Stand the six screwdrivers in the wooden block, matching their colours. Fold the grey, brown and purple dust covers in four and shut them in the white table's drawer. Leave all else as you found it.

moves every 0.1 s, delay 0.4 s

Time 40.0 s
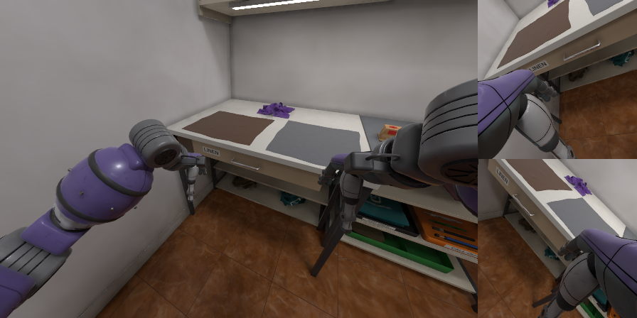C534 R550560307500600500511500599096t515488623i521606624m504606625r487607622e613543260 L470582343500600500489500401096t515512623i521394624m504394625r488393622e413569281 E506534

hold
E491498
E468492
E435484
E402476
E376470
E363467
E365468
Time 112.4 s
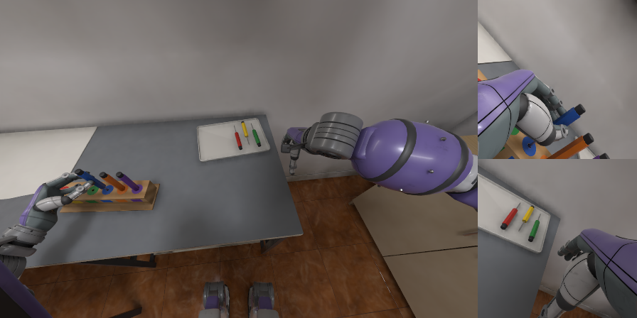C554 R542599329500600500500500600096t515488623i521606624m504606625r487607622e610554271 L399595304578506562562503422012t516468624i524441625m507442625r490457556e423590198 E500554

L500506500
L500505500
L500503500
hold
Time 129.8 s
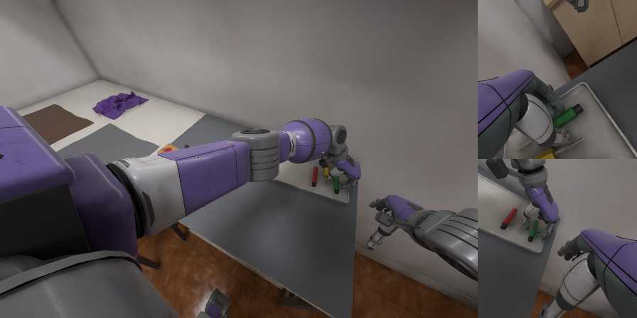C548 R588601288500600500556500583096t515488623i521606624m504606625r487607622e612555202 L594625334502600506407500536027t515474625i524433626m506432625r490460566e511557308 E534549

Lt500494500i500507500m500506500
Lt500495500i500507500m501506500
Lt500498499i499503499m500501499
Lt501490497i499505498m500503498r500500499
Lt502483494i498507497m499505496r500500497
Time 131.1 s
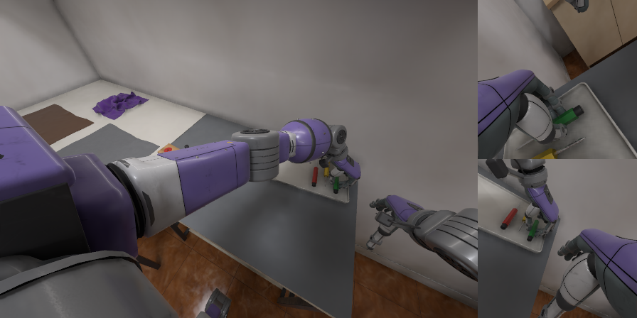C548 R588601288500600500556500583096t515488623i521606624m504606625r487607622e612555202 L594625334502600506407500536012t515466624i524440626m507439625r490460561e511557307 E534549

L500496500
L500492500t503482494r500499498e494496508
L500490500e493494509
L500490499
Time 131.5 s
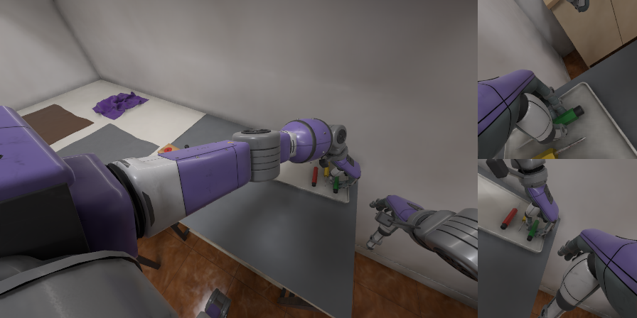C548 R588601288500600500556500583096t515488623i521606624m504606625r487607622e612555202 L594625334502600506407500536012t515467624i525440626m507439625r490459558e511556307 E534549

L500490500
L500487500
L499479500
L494470501498498499500
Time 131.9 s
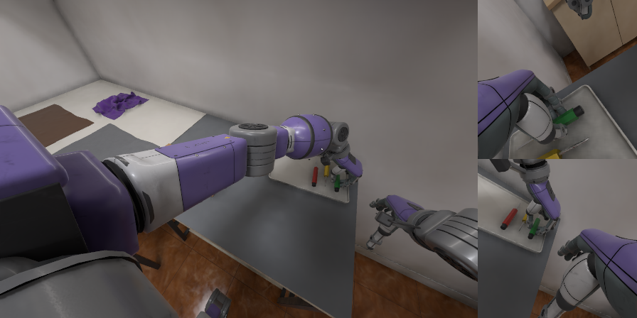C548 R588601288500600500556500583096t515488623i521606624m504606625r487607622e612555202 L594621334502600506407500536012t515467624i525440626m507439625r490458556e508555311 E534549

L484463503494495496500
L474459505492492494500
L470459506491491493500e449492527
L470461505490491493500
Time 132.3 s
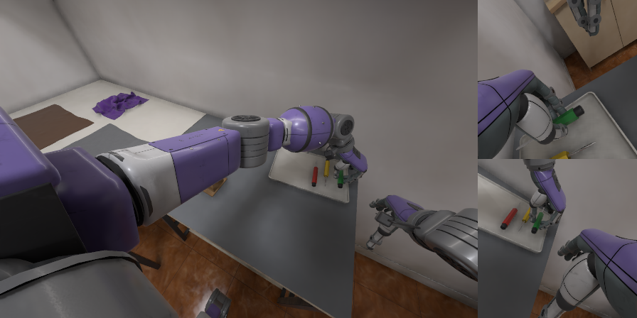C548 R588601288500600500556500583096t515488623i521606624m504606625r487607622e612555202 L593612334503600505406501535012t515467624i525440626m507439625r490458556e503552316 E534549

L474466504491492494500
L479473504493493496500
L484479503495495497500
L489486502496497498500
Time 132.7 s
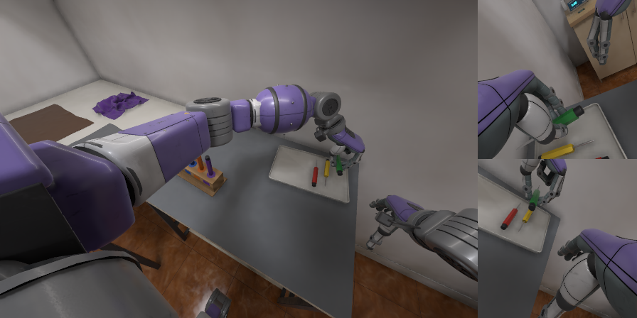C548 R588601288500600500556500583096t515488623i521606624m504606625r487607622e612555202 L582594336513599494403514522012t515467624i525440626m507439625r490458556e482549328 E534549

hold
L499499501
L500500500500500500500
hold
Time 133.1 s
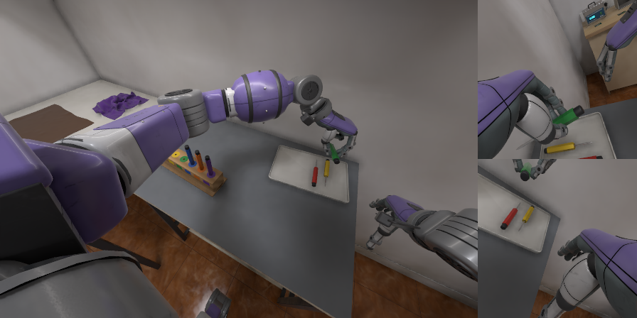C548 R588601288500600500556500583096t515488623i521606624m504606625r487607622e612555202 L574585337519597487403520513012t515467624i525440626m507439625r490458556e471548331 E534549

hold
hold
L501500500e502511497
Le504520493
Le506524491
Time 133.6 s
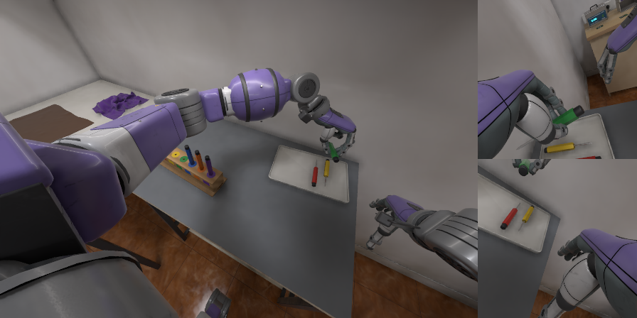C548 R588601288500600500556500583096t515488623i521606624m504606625r487607622e612555202 L574585337519597486403521512012t515467624i525440626m507439625r490458556e471548331 E534549

Le507522490
Le508522489
Le509521488
Lt504482494i497510496r500499500e511521486
